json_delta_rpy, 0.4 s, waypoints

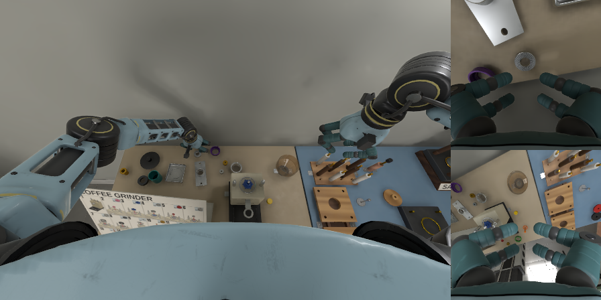R 330 -300 1126, 0 1 -100, -35 -94 -1, 19, tips 19 -18 109, 19 18 109, -19 18 109, -19 -18 109. L 526 141 784, 17 -5 -98, 26 97 0, 35, tips 19 26 110, 19 -25 110, -19 -25 110, -19 25 110. Base. Head 0 62. Camera 118 -1 1523, 47 0 -88, 0 -100 0

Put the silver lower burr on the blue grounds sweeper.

{"right": {"position": {"x": 0.0, "y": -0.1, "z": 0.0}, "grip": 0.18, "thumb": {"thumb_x": 0.0, "thumb_y": 0.1, "thumb_z": 0.0}, "index": {"index_x": 0.0, "index_y": 0.6, "index_z": -0.2}, "middle": {"middle_x": 0.0, "middle_y": 0.4, "middle_z": -0.3}, "ring": {"ring_x": 0.0, "ring_y": -0.4, "ring_z": -0.3}}, "left": {"position": {"x": 2.2, "y": -3.0, "z": -42.2}, "rotation": {"roll": 0.1, "pitch": 0.0, "yaw": -0.5}, "thumb": {"thumb_x": 0.0, "thumb_y": 0.4, "thumb_z": -0.1}, "index": {"index_x": 0.0, "index_y": -0.3, "index_z": 0.1}, "middle": {"middle_x": 0.0, "middle_y": -0.3, "middle_z": 0.1}, "ring": {"ring_x": 0.0, "ring_y": -0.3, "ring_z": 0.1}}, "base": {"forward": -0.3, "left": 0.2, "turn_left": 0.0}, "head": {"pan": -0.1, "tilt": 0.0}}
